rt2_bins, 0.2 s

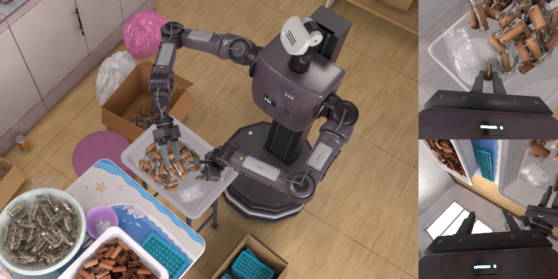R 541 -174 277, 48 69 -54, -76 2 -65, 60. L 428 -106 56, 17 -29 -94, -72 -69 8, 19. Camera 1114 387 1842, -40 -28 -87, -64 77 5

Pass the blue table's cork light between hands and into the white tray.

0 128 128 128 128 128 128 115 128 128 128 128 128 128 172
